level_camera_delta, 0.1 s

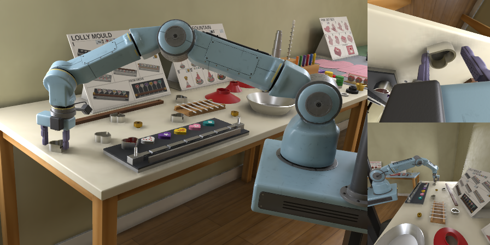R -308 501 1131, 0 100 0, -95 0 32, 58. Base. Camera 1303, 2 34 94, 100 -7 0

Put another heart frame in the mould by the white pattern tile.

R500500500500500500483 B500500500
